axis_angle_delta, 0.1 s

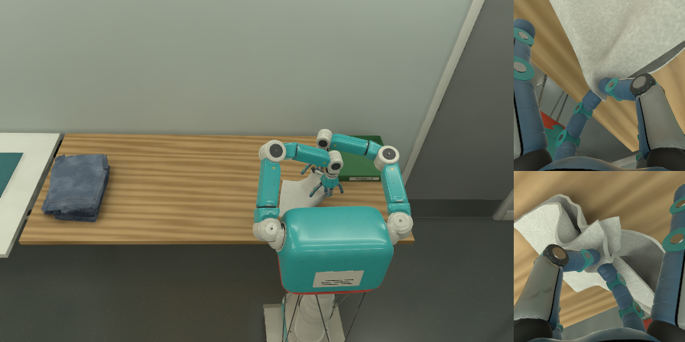R 479 -23 169, 0 -1 -100, -99 -12 0, 1, tips 0 -8 120, 83 0 119, 0 6 118, -79 0 121. L 333 -39 169, 0 0 -100, 99 12 0, 1, tips 0 8 120, 76 0 122, 0 -6 118, -76 0 122. Base. Camera -961 441 1643, 70 -8 -71, -7 -100 4

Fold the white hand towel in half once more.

right position: -1.0 -0.6 -0.6; rotation: -0.17 0.99 -0.04 0.1; gripper: 0.0; thumb: 0.0 2.2 -1.9; index: 0.0 0.0 0.0; middle: 0.0 -3.1 -2.9; ring: 0.0 0.0 0.0
left position: -1.1 -0.7 -0.6; rotation: 0.23 0.91 -0.33 0.1; gripper: 0.0; thumb: 0.0 -2.3 -1.9; index: 0.0 0.0 0.0; middle: 0.0 3.0 -2.9; ring: 0.0 0.0 0.0
base: 0.0 0.0 0.0
